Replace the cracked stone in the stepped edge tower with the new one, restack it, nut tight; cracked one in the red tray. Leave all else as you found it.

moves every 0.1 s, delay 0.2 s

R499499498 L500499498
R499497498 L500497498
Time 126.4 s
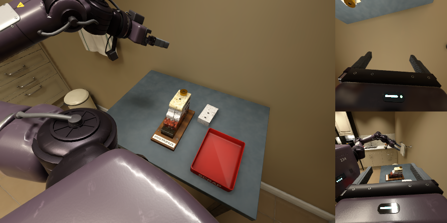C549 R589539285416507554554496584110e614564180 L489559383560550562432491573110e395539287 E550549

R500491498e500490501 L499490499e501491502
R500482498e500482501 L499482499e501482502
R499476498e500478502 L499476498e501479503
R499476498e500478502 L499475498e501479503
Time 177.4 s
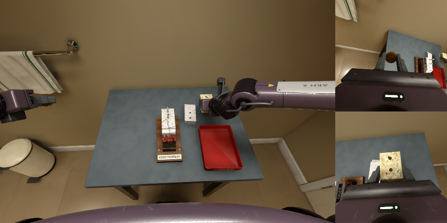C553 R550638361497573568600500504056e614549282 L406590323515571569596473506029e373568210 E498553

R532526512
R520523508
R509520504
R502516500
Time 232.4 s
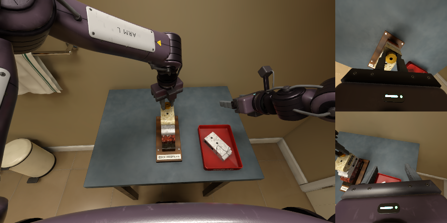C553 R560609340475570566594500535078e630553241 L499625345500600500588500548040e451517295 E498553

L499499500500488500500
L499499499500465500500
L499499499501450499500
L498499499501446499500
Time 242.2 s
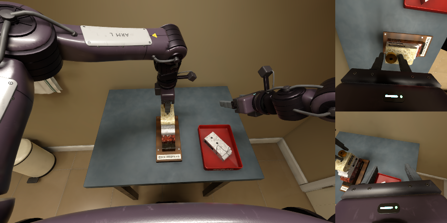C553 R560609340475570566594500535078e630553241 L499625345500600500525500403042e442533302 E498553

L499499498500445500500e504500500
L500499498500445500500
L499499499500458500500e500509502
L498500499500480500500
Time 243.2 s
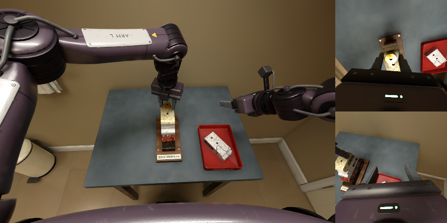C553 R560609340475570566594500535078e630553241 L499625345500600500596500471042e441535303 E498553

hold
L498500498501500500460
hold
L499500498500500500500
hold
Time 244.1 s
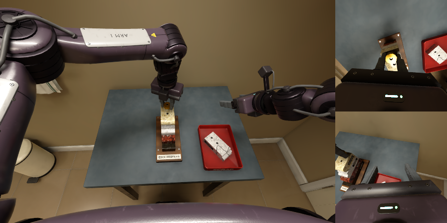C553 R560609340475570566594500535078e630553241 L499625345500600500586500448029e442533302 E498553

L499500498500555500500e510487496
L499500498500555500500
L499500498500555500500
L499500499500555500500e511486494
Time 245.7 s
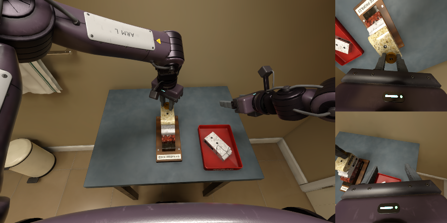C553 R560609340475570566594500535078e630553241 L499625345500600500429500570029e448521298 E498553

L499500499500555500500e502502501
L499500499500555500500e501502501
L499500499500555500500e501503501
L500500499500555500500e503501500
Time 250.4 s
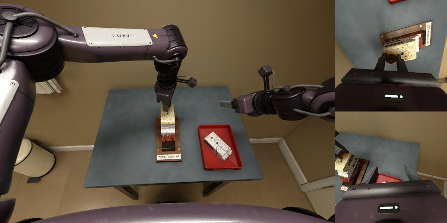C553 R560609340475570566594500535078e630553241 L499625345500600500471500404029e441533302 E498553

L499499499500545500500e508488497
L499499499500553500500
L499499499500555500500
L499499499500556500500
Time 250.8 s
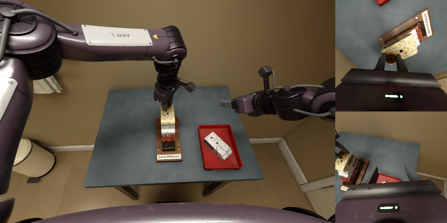C553 R560609341475570566594500535078e630553241 L499626345500600500431500427029e443529301 E498553

L499499499500556500500e511486494
L499499499500555500500
L499499499500555500500
L499499499500556500500e505495497
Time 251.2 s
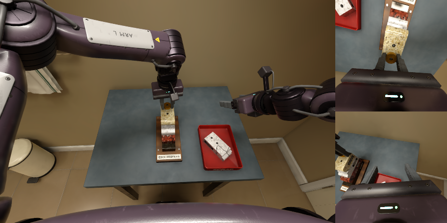C553 R560609341475570566594500535078e630553241 L499626345500600500400500504029e447523299 E498553

L499499499500556500500e502501500
L499499499500555500500e502501500
L499499499500555500500e503501500
L499499499500556500500e502501500
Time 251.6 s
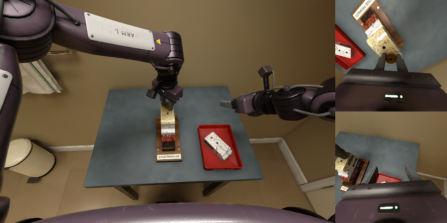C553 R560609341475570566594500535078e630553241 L499625345500600500446500584029e448521298 E498553

L499499499500554500500e502502501
L499499499500546500500e502502501
L499499499500538500500e502501500
L499499499500530500500e502502500
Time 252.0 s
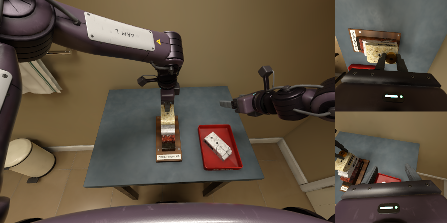C553 R560609341475570566594500535078e630553241 L499626345500600500514500599029e448521298 E498553

L499499499500524500500
L499499499500519500500
L499499498500515500500
L499499498500509500500
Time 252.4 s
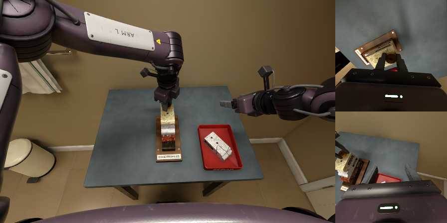C553 R560608341475570566594500535078e630553241 L499625345500600500555500583029e449520297 E498553

hold
hold
L499499498500502500521
hold
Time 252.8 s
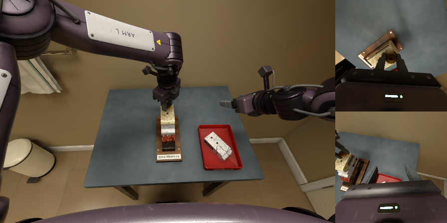C553 R560608340475570566594500535078e630553241 L499625345500600500561500580029e449520297 E498553

hold
L499499499
hold
hold
L499498499
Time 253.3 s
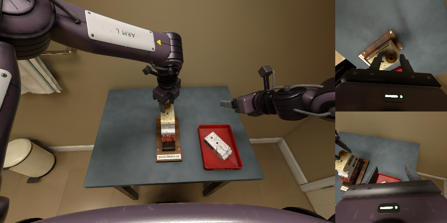C553 R560608340475570566594500535078e630553241 L499625345500600500562500579050e449520297 E498553

L499491498
L498482498
L496474498502500499500
L492469497504500498500
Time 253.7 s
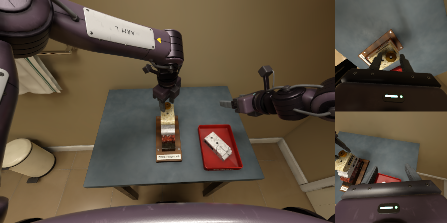C553 R560608340475570566594500535078e630553241 L499621345500600500562500579050e448517296 E498553

L483470496508500496500
L474474495512500494500
L469478494514500493500
L469480494515500492500
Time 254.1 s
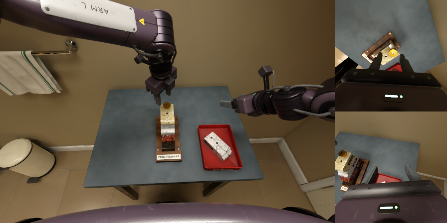C553 R560608340475570566594501535078e630553241 L492609344505599512562487578050e434508290 E498553

L470481494515500492500e448496477
L471480494515500493500e446505477
L471480494515500493500e447510474
L471481494515500493500e449515471
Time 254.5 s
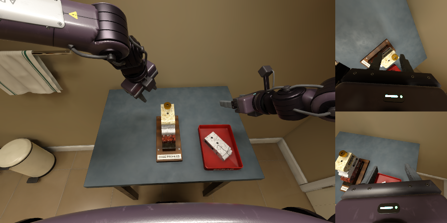C553 R560609341475570566594500535078e631553241 L480600342517592535559462572050e410506279 E498553

L477485494512500494500e458520476
L484489496508499496500e473517484
L491495498
L498498499501500500500
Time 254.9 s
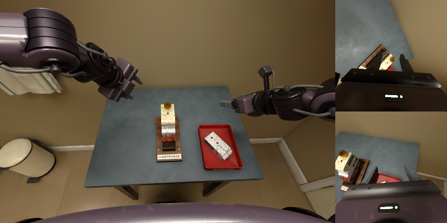C553 R560608341475570566594500535078e631553241 L470594340525582551554444563050e392513268 E498553

hold
hold
hold
hold
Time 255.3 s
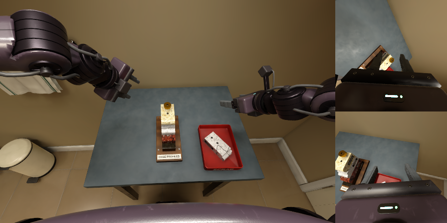C553 R560609341475571566594500535078e630553241 L469593340525582552554444563050e391513267 E498553

hold
hold
hold
hold
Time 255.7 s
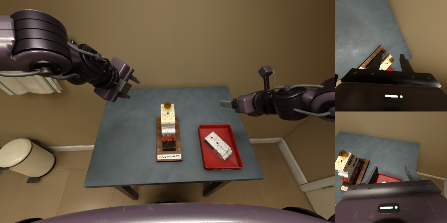C553 R560608341475570566594500535078e631553241 L469593340525582552554444563050e391513267 E498553

hold
hold
hold
hold
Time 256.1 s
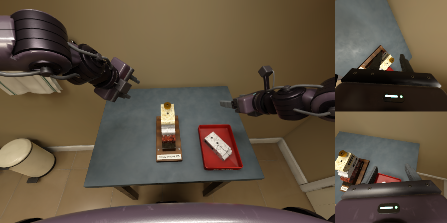C553 R560609341475570566594500535078e631553241 L469593340525582552554444563050e391513267 E498553

hold
hold
hold
hold
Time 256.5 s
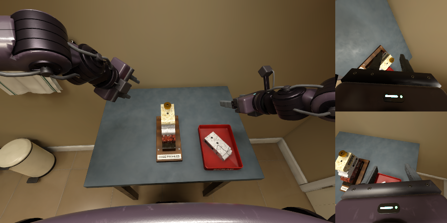C553 R560609341475570566594500535078e631553241 L469593340525582552554444563050e391513267 E498553

done
